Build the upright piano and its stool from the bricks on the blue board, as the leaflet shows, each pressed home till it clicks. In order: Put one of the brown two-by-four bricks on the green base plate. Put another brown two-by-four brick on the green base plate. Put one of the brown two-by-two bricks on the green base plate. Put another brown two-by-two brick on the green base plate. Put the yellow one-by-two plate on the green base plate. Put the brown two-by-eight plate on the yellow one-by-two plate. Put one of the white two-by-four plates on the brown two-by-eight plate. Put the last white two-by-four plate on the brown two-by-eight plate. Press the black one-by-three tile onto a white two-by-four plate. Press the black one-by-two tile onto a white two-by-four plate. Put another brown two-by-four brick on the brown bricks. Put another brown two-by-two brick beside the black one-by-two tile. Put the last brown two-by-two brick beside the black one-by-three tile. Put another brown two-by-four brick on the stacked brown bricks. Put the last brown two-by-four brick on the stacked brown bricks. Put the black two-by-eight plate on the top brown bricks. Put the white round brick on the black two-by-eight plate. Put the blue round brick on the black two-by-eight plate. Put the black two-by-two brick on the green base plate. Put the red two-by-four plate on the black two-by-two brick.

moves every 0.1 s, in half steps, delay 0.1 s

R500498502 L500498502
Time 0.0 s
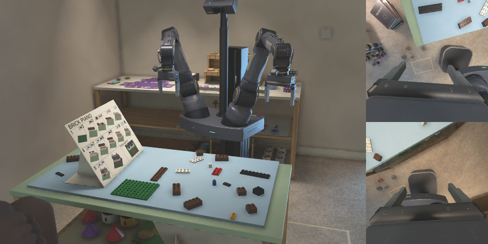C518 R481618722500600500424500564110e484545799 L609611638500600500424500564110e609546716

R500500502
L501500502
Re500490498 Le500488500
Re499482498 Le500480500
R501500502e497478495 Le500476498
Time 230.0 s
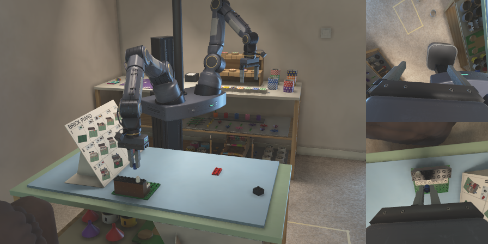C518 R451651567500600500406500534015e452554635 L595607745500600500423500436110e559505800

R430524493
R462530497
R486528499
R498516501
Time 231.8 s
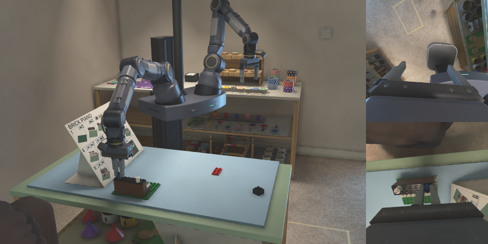C518 R435659564500600500406500535015e446565633 L595607745500600500423500436110e559505800

hold
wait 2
R500504502
R500508502
R500510502
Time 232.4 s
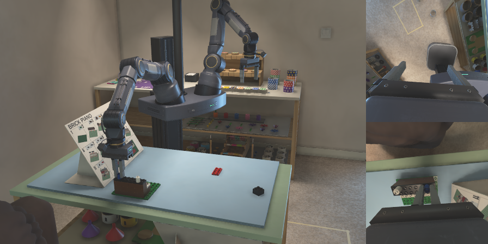C518 R435660564500600500406500535015e446566633 L595607745500600500423500436110e559505800

R500508502
hold
hold
R500502502500500500510
R500498502498500500507
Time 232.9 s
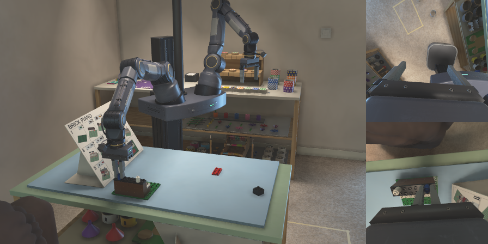C518 R435661564500600500406500535015e446567633 L595607745500600500423500436110e560505800

hold
hold
hold
hold
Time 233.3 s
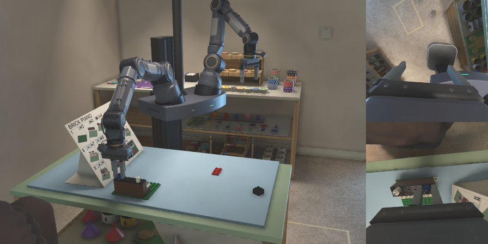C518 R435661564500600499406501535022e446566633 L595607745500600500423500436110e560505800

hold
R501476502
R505456503500498500500
R527448507500486500500
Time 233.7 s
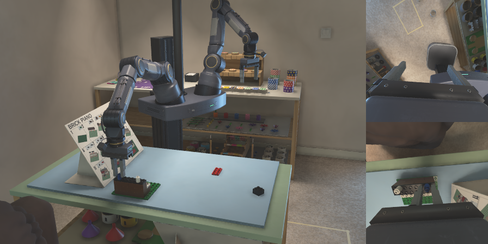C518 R435658564500600499406501534022e446565634 L595607745500600500423500436110e559505800

R553454509500472500500
R566468508500466500500
R568482509500468500523
R553492509500474500500
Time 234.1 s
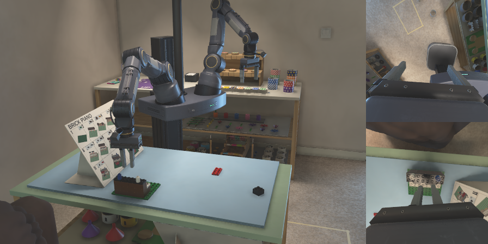C518 R447650565501600499401501515022e449556635 L595607745500600500423500436110e560505800

R535496509500482500500
R517498504
hold
R500498502
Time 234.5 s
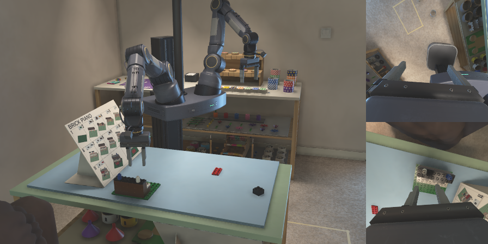C518 R453649566500600500400500504045e452553636 L595607745500600500423500436110e559505800

hold
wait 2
B504501504
B514505514
B528510529
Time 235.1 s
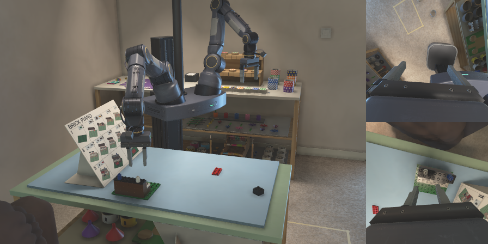C518 R455649565501600500400501504045e453554635 L595607746500600500424500435110e560505800

B541516542
B549519549
B552520553
B549519551
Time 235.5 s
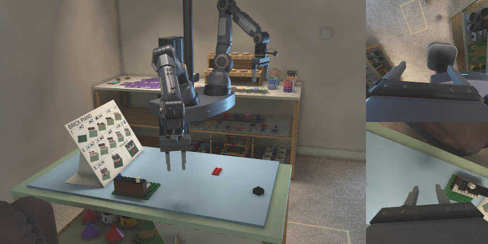C518 R498649552501600500400501490045e482553622 L614607749500600500433500426110e569505798

B541516543
B531512532
B516506518
hold
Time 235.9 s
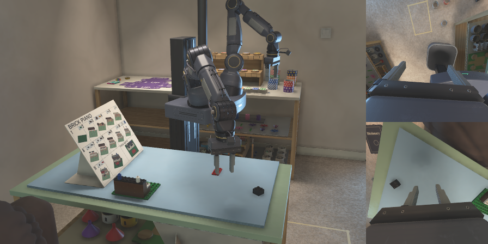C518 R535649545500600500402500480045e517553612 L629607753500600500441500419110e580505798

hold
hold
hold
hold
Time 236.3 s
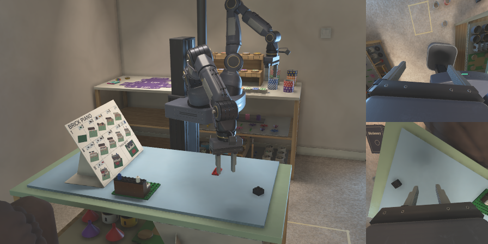C518 R537649545501600500402501479045e519553612 L628607754500600500442500419110e580505798

hold
hold
R520506511500492500500
R548516522500484500500
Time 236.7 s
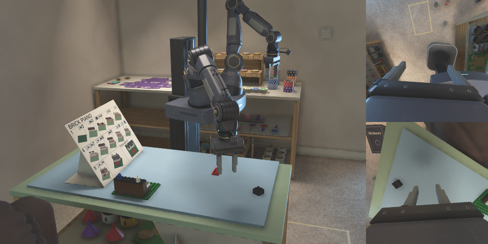C518 R538650545501600500402501478045e519554612 L629607754500600500442500419110e581505798

R576528533500476500500 L501500502
R595536542500468500500
R602544546500464500500
R599550543500464500500
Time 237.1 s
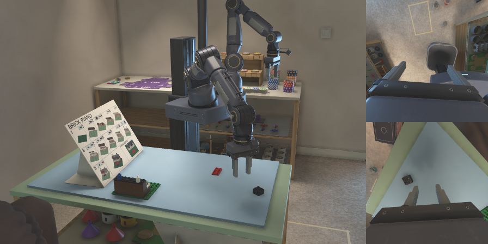C518 R556657552500600500409501459045e526555612 L629607754500600500442500419110e581505798

R576554533498470500500
R555556526498476500500
R529548515
R513536507500496500500
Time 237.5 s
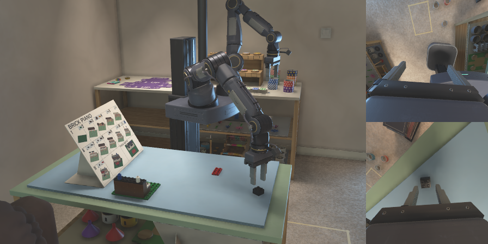C518 R571669559500600500419500441045e536561611 L629607754500600500442500419110e581505798

R501518502
hold
hold
hold
hold
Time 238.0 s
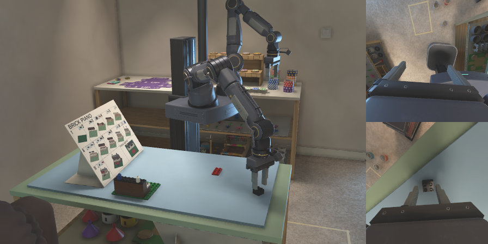C518 R572673559500600500420500440045e538565610 L629607754500600500442500419110e581505798

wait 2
R496504501
R494510501
R494518501
R498522501
R500516502
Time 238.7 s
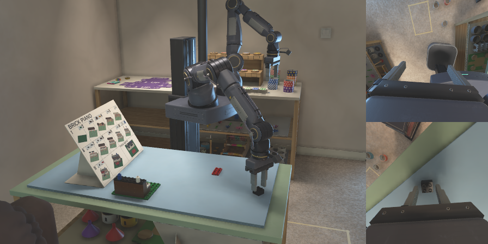C518 R571675559500600500420500440045e538567610 L629607754500600500442500419110e581505798

hold
hold
R500496502500500500475
hold
R500498502
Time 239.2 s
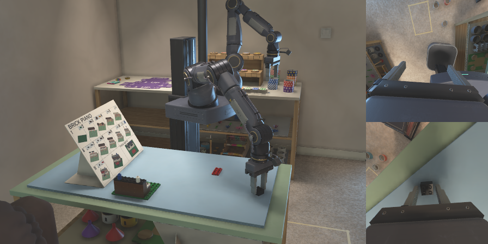C518 R571677559500600500420500440045e538569609 L629607754500600500442500419110e581505798

hold
hold
hold
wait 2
R491474504500502500500
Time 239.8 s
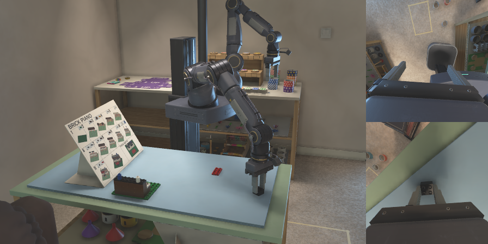C518 R571677559500600500420500440031e538569609 L629607754500600500442500419110e581505798

R476452506500508500500
R441442512500516498500
R406450520500524500500
R383464523500528500500
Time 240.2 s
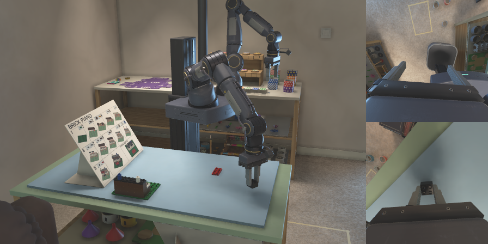C518 R562668560501600500415500448031e533560611 L629607754500600500442500419110e581505798

R380480526500528500500
R374490527500530500500
R376494527500530500500e429472513
R370496526502530500500
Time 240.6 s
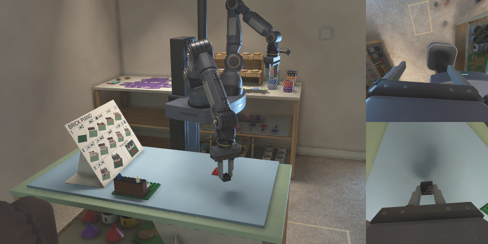C518 R536665566500600500405500468031e519548614 L629607754500600500442500419110e581505798

R372494526502528500500
R374494527500530500500
R376494527500530500500
R376496527500528500500
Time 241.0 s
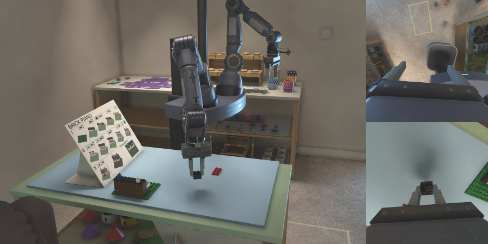C518 R508664571501600500401501490031e504543618 L629607754500600500442500419110e581505798

R372496526500528500500
R374496525500530500500
R372496526500530502500
R374502527500528502500
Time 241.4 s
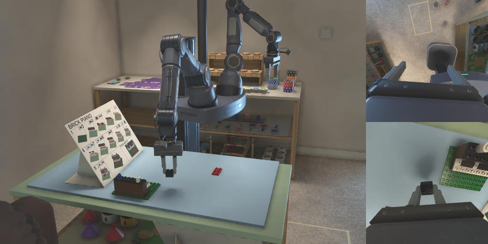C518 R481663576501600500401501512031e491542622 L629607754500600500442500419110e581505798

R378510526500528500500
R400524521500524500500
R424534516500520502500
R458538510500512502500
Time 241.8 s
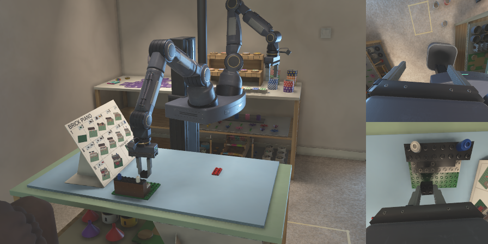C518 R456667581501600500405500531031e480547625 L629607754500600500442500419110e581505798

R484534504498504500500
R497520503
hold
hold
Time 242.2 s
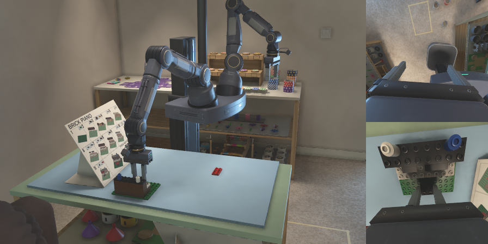C518 R452673582501600499406501534031e476553624 L629607754500600500442500419110e581505798

hold
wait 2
R502498500
hold
R502498500
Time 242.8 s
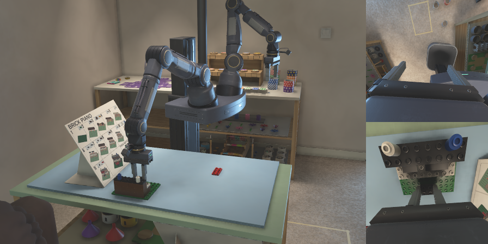C518 R453673581501600499406501534031e476553624 L629607754500600500442500419110e581505798

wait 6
R500500502
R498502501
R496504501
R498504501
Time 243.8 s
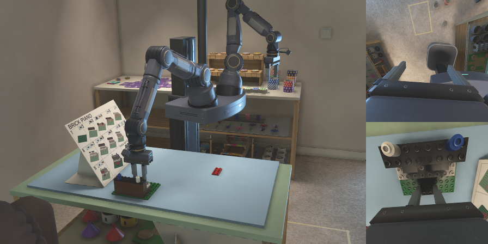C518 R452674581501600499406501534031e476553624 L629607754500600500442500419110e581505798

R500502500
R502502500
hold
hold
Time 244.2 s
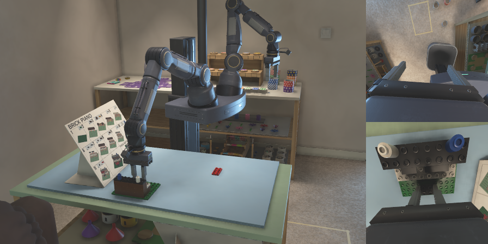C518 R452675581501600499406501534031e476554624 L629607754500600500442500419110e581505798

hold
R501508502
R501514502
R501516502
R501516502502500500500
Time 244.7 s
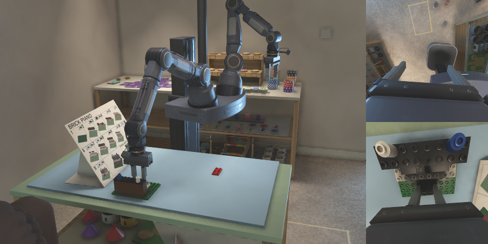C518 R452676581500600499406501534031e476555623 L629607754500600500442500419110e581505798

R501516502
hold
hold
R501506502500500500510
R501498502500500500507
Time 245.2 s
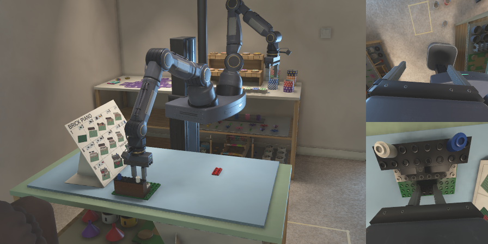C518 R452676581500600500406500534031e476556623 L629607754500600500442500419110e581505798

hold
hold
hold
R500496502
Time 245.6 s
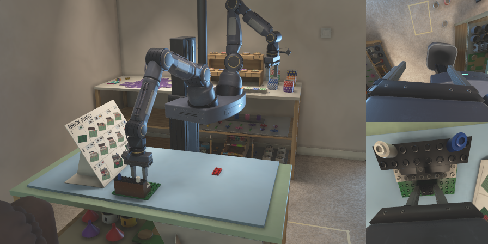C518 R452676581500600500406500534041e476555623 L629607754500600500442500419110e581505798

hold
hold
hold
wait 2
R502474500500498500500
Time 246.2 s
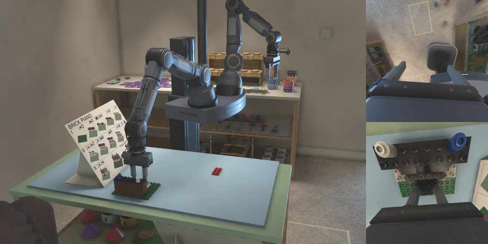C518 R452676581500600500406500534038e476555623 L629607754500600500442500419110e581505798

R509448504500494500500
R538436513498476500500
R572442526500456500539
R601460533500442500500e532438522
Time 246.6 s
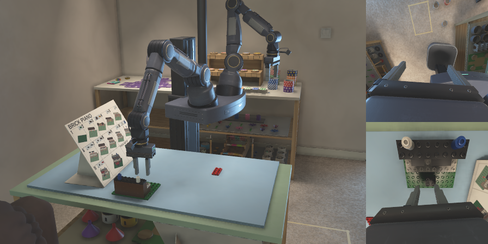C518 R458666583500600499402500522038e478547626 L629607754500600500442500419110e581505798

R615482537500440500500e534454514
R624496541500438500500e540464506
R624502541500438500500
R625504543502436500500
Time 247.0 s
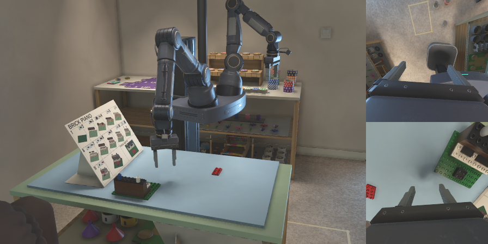C518 R483662591500600499403500477070e486536629 L629607754500600500442500419110e581505798

R623504543502438500500
R622506540500438498500
R620508540500440498500
R619514542500440500500
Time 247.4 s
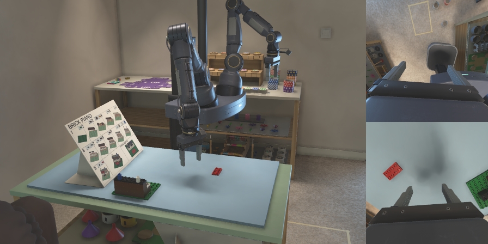C518 R509664599500600500424500435077e498532627 L629607754500600500442500419110e581505798

R618520539500438500500
R597532532500448500500
R572542526500458500500
R539542516500476498500
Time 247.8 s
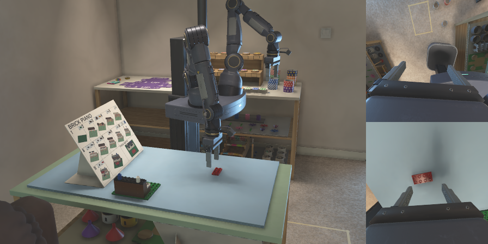C518 R532669607500600500457500410077e515534622 L629607754500600500442500419110e581505798

R517536506
R502520500
R500504502500500500500
hold
